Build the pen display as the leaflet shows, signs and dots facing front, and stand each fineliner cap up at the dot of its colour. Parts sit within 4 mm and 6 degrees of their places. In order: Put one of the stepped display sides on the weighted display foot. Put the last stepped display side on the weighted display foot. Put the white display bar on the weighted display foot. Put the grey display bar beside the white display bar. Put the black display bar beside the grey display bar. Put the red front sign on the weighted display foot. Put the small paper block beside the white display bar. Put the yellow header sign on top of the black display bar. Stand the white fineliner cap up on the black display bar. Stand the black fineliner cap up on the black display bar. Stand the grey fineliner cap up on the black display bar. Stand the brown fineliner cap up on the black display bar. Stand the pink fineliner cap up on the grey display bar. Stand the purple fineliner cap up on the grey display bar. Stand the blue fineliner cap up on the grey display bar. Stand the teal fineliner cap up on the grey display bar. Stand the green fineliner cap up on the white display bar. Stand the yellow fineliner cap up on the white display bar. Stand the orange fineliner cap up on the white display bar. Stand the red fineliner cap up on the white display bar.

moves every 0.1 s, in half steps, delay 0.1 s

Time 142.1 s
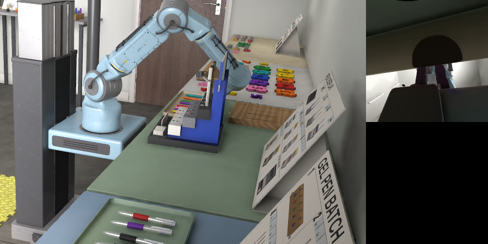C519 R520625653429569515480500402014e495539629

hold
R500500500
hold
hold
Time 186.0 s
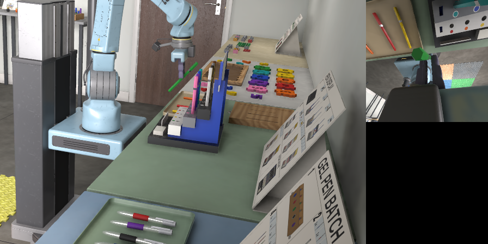C519 R506588615514599500483503402008e440511665

R480506383489500450500
R483512380489500450500
R494516386488502452500
R510520398490502457500
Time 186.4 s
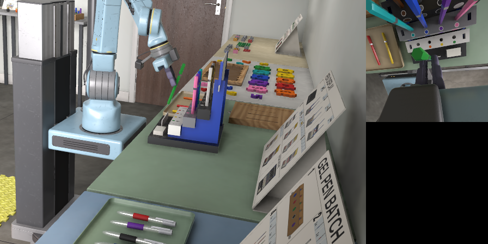C519 R501589590549587493484501401008e438511657

R520520427494500471500
R526516461498500486500
R521510488498500495500
hold
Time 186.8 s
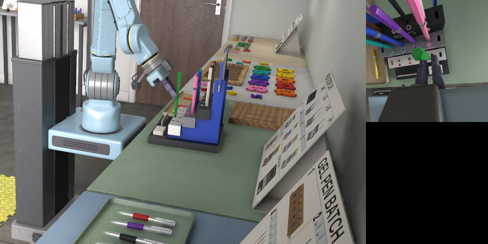C519 R504592574567574488483499401008e438513642

hold
R502500501
R504504500
R504508500
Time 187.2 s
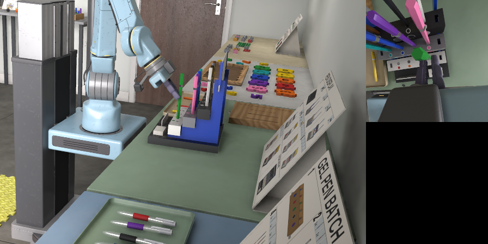C519 R505593573567573488483499401008e438513641

R504510500
R502510501
R500512500
R500510500
